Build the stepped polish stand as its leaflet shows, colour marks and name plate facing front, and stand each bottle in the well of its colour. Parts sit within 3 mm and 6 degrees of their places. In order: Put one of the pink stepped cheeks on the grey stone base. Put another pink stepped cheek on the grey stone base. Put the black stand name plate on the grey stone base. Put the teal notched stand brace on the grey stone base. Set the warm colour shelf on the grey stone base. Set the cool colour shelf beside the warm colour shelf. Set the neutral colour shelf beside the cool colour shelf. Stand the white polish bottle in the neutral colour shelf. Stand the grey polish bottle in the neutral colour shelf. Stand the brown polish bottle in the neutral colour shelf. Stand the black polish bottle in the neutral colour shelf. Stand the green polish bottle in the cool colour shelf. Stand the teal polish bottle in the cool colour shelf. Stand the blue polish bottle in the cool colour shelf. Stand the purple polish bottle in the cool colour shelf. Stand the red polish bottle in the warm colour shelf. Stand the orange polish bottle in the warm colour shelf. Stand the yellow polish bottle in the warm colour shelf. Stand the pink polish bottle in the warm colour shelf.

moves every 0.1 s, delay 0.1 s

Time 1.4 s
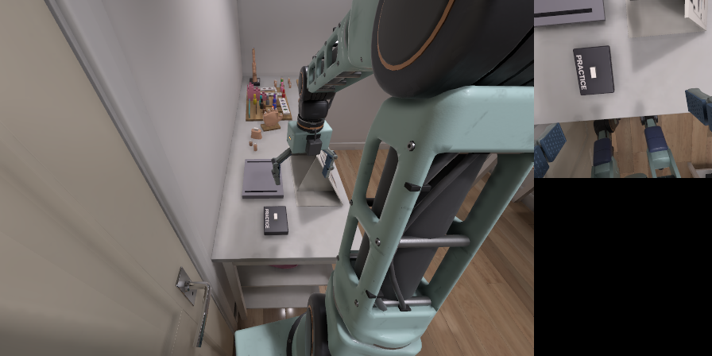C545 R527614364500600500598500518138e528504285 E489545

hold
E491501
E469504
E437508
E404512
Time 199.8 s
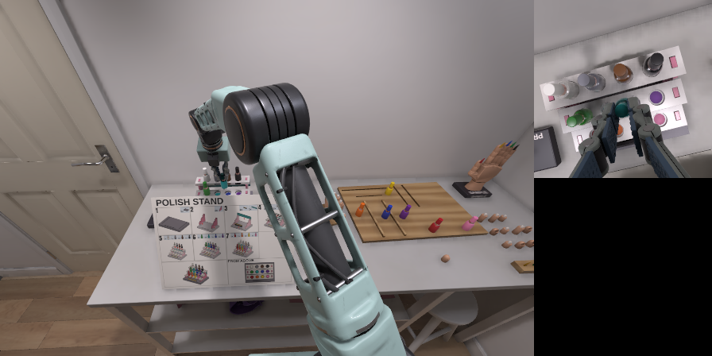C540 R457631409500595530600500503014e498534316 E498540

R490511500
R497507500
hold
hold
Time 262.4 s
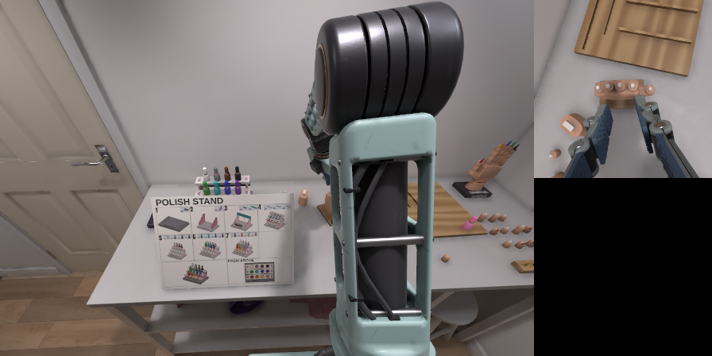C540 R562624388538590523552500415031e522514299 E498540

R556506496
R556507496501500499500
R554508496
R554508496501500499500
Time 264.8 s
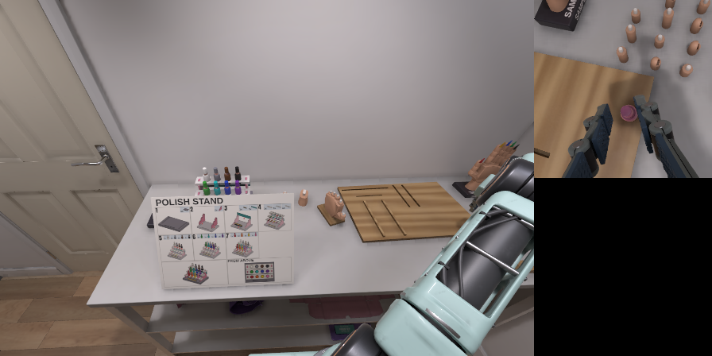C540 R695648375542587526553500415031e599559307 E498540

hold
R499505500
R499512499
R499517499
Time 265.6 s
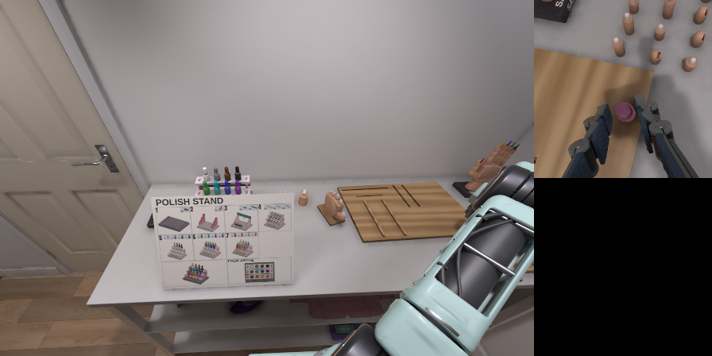C540 R695657375542587526553500415031e600562308 E498540

R500502500
hold
hold
hold
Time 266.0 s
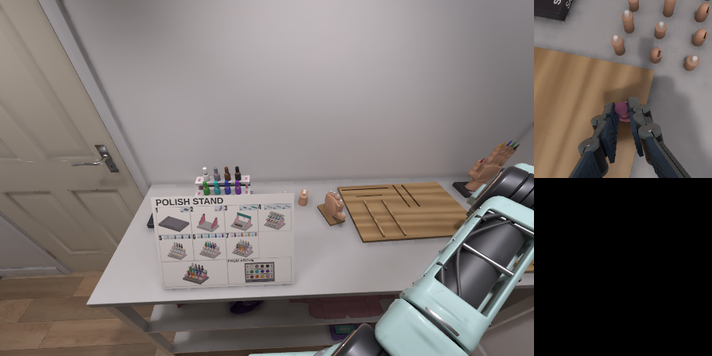C540 R695658375543587526553500415015e600563308 E498540

R500500500500500500494
hold
hold
R496492500
R490483501
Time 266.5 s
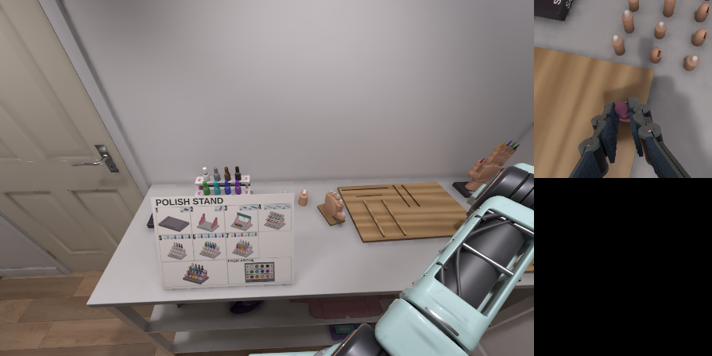C540 R695658374543587526553500415015e600563308 E498540

R475478503
R461480504
R452482505
R448483505
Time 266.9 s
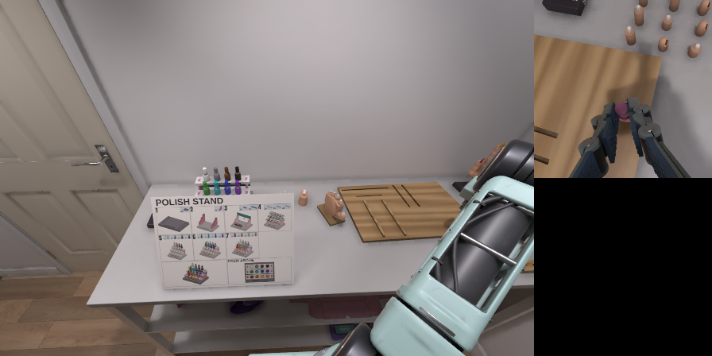C540 R682649376543586527553500415015e593551308 E498540

R447484505
R447484505
R448484504
R448484504
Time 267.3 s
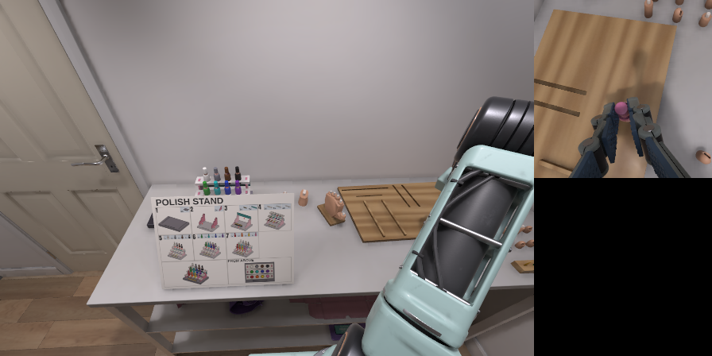C540 R659642378543586527553500415015e577535310 E498540

R448484505499500500500
R448485505
R447485505
R448485505e467483493
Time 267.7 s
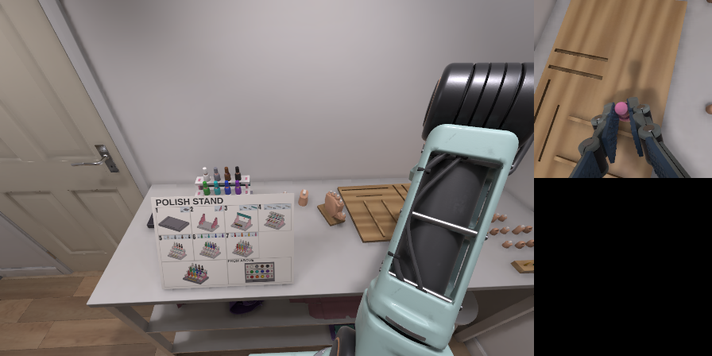C540 R637635380543586527552500415015e560525309 E498540

R448484505e468484491
R448484505
R447485505
R448486505499500500500
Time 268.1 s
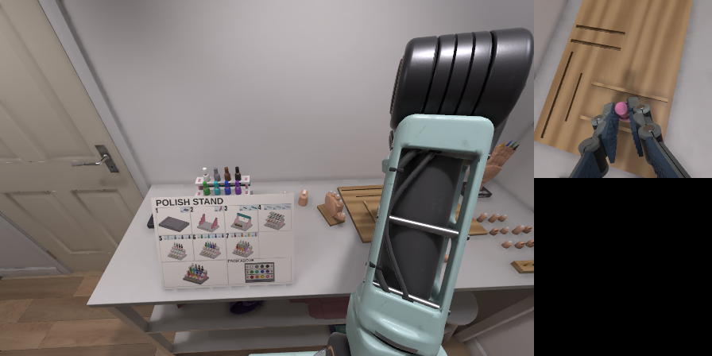C540 R614628383543586527552500415015e544518306 E498540

R448487505
R448487504
R448487504
R448489504
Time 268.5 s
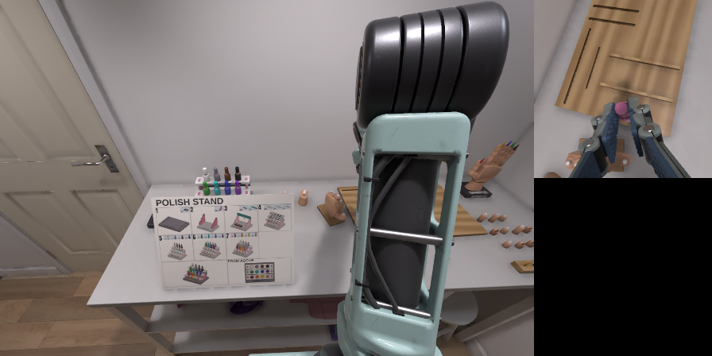C540 R591622386543586527553500415015e531514301 E498540

R447490505
R446491505
R447491505
R447492505
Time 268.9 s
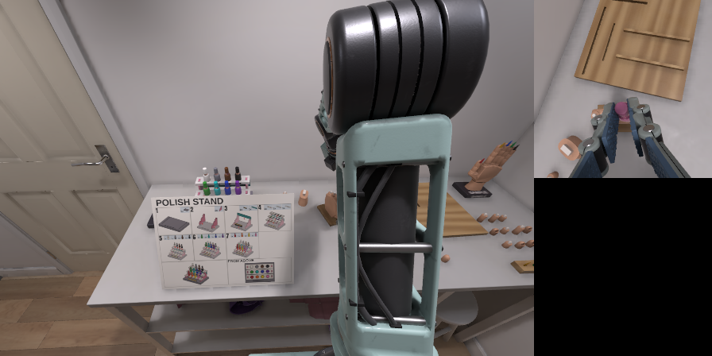C540 R567618388543586526552500415015e523512296 E498540

R447494505
R446495505
R446496505
R445497505
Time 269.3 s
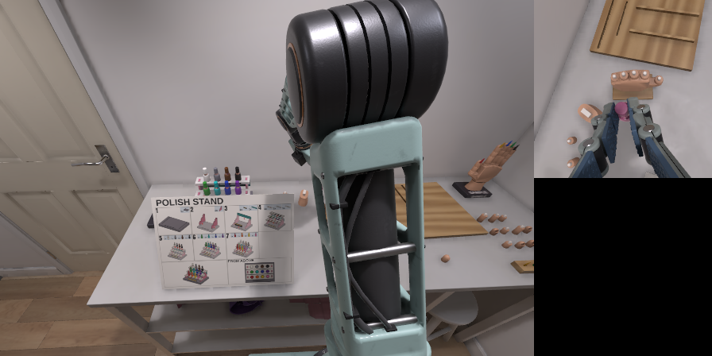C540 R544615391543586526552500415015e515513295 E498540

R445499505
R446501505
R447503505
R447506505
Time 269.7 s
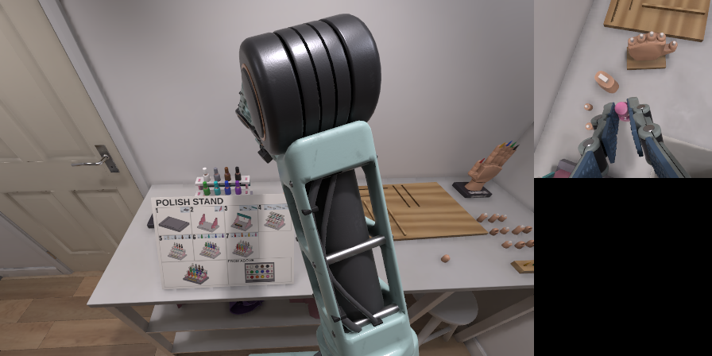C540 R520614393543586526552500415015e507516296 E498540

R446510504
R447515504
R450520505
R452524505
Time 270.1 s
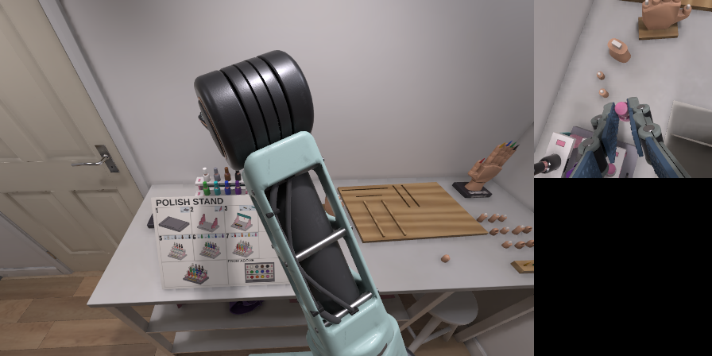C540 R497620396543586526552500415015e496523301 E498540

R455528504
R456532504
R462536503
R468536503
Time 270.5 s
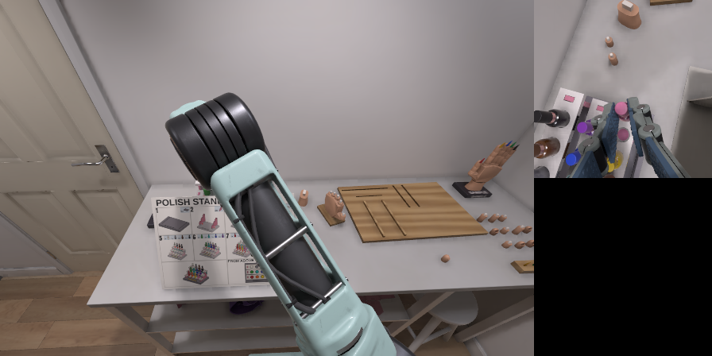C540 R477632398543586526552500415015e484534307 E498540

R480530502
R491522501500500501500
R498511500
hold
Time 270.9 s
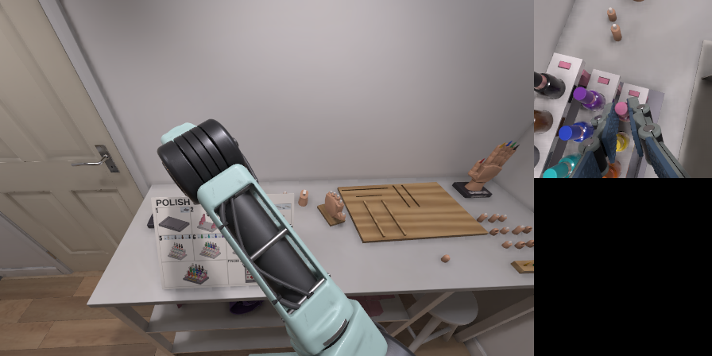C540 R470644398543586526552500415015e477544311 E498540

hold
R500500500
R500501500
R501502499
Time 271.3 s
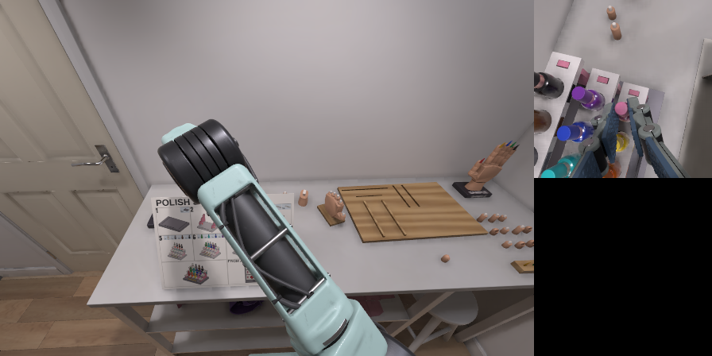C540 R470645398542587526553500415015e477544311 E498540

R502502499
R501503500
R500503500
R500504500
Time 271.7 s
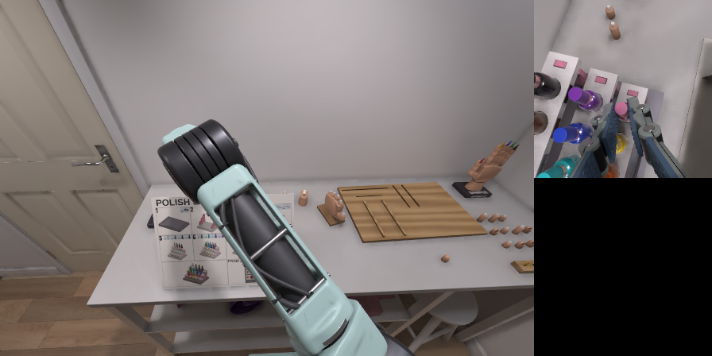C540 R470646398543587526553500415015e477545311 E498540

R500504500
R500504500
R500504500
R500503500
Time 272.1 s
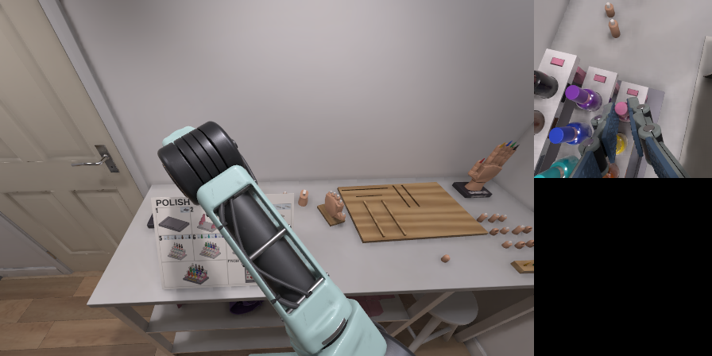C540 R470647398542587526553500415015e477545311 E498540

R500503500
hold
hold
hold
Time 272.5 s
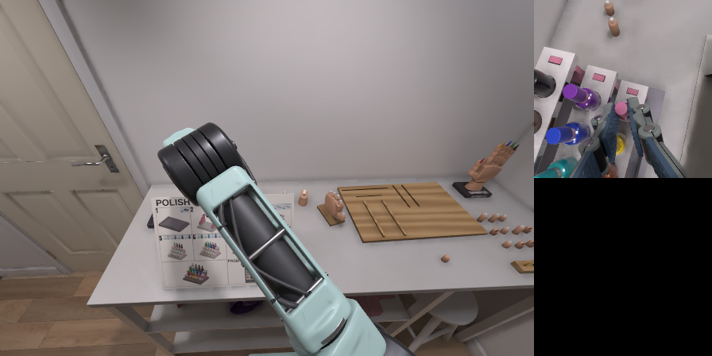C540 R470648398542587526553500415015e477546312 E498540

R500500499500500500510
hold
hold
hold
hold
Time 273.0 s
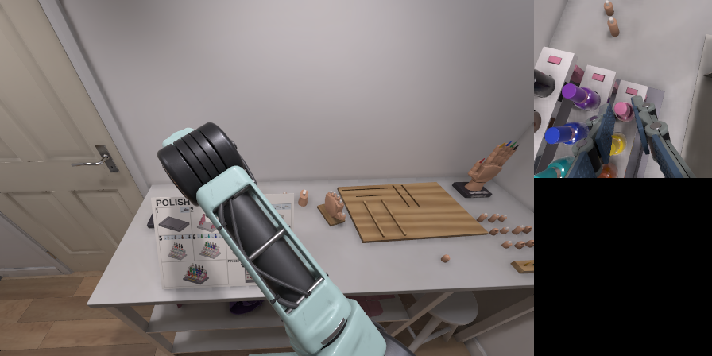C540 R470648398542587526553500415025e477546311 E498540

hold
R500490500
R500479501
R499470500500499500500
R499468500500496500500
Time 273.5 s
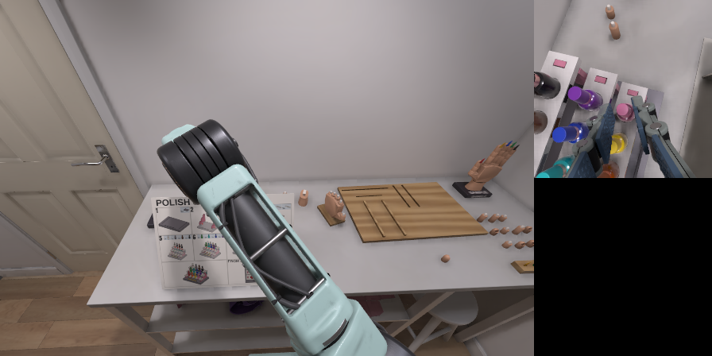C540 R470644398543587526553500415025e478544311 E498540

R498473499499491500500
R498479499499486501540
R498483499499483501540
R497484499499482501540
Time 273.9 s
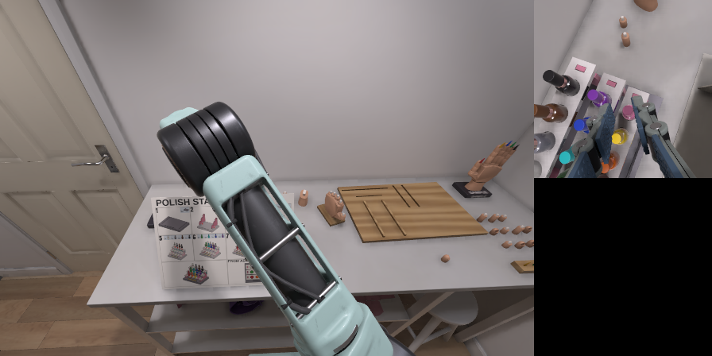C540 R469632398538587531563500422025e482536306 E498540

R496485499499483501540
R495485498498483501540
R494485497498483501540
R492486496499483501540
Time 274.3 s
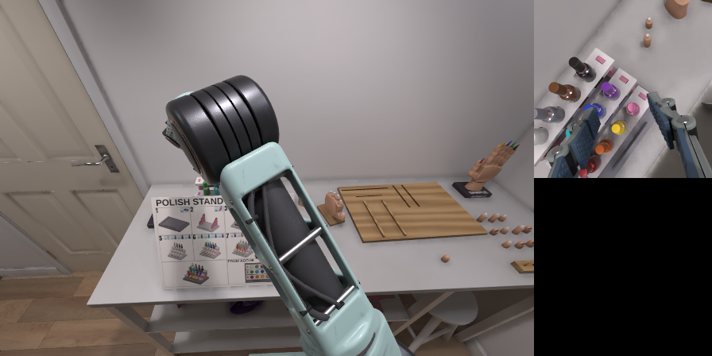C540 R468626397528588538581500442070e489527302 E498540

R491487495499483501540
R489489494498483501540
R488490494498483501500
R488491494498483501500
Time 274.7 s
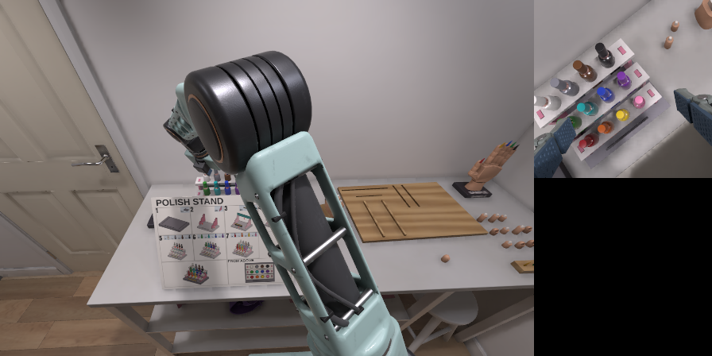C540 R464620395516589542594500465126e495521298 E498540

R488490494498483500500
R488491494498483500500
R488492494498485501500
R490492495498488501500
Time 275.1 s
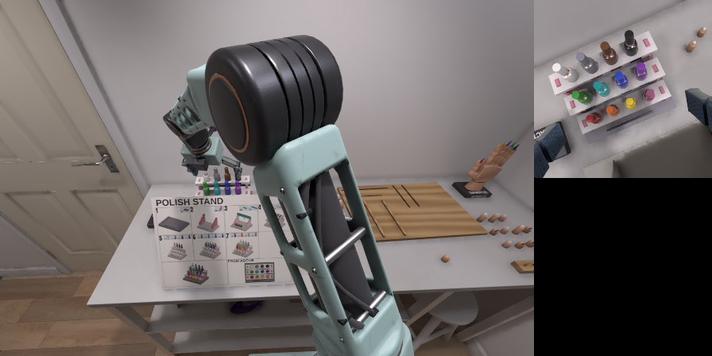C540 R458616393505591542600499490138e501518297 E498540

R494495497499493500500
hold
R500500500
R500500500500500500500
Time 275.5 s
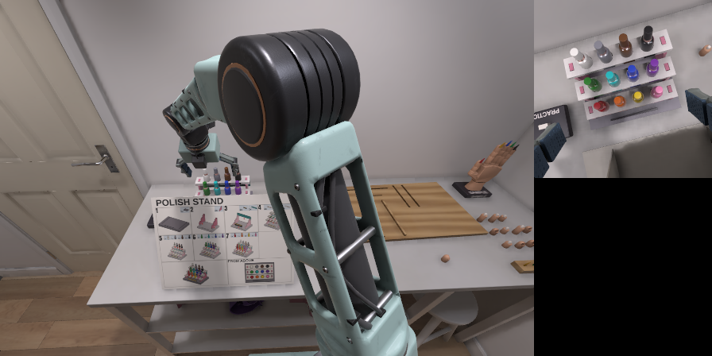C540 R456614391500591541600500502138e503517296 E498540

hold
R500500500
hold
hold
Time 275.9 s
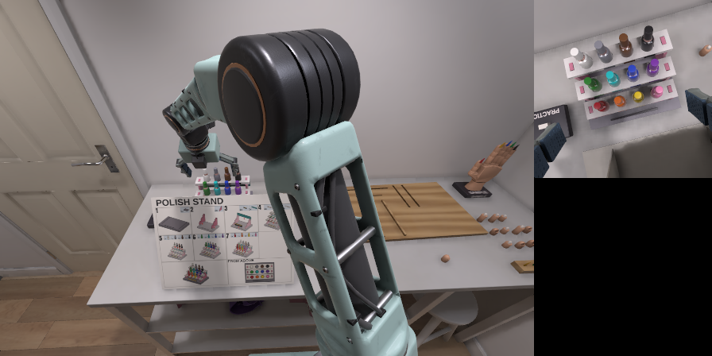C540 R456614391500591541600500502138e503517296 E498540

hold
hold
hold
hold
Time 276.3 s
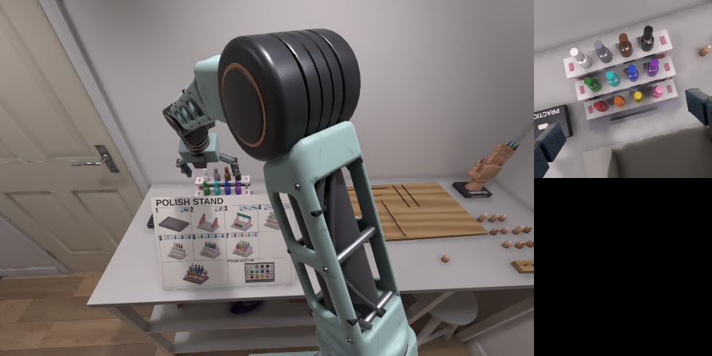C540 R456614391500591541600500502138e503517296 E498540

done
